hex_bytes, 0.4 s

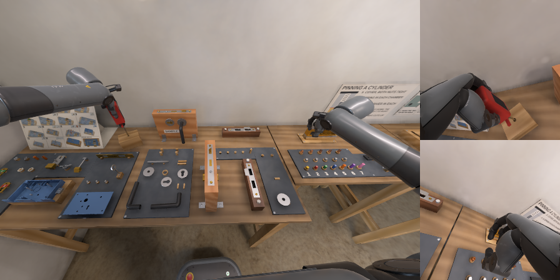R 483 448 495, 0 100 0, 32 0 95, 8, tips 18 29 108, 25 63 109, 6 44 75, -13 40 66. L -463 393 578, -1 100 0, 46 0 -89, 35, tips 17 -21 123, 26 -73 124, 6 -72 125, -14 -43 56. Base. Camera 612, 0 71 70, 100 0 0

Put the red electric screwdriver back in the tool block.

800800800800800800E9A8008008008008008008008008008008008007FD8048EB800800800CAA800800800800800800800800800800800800800800800
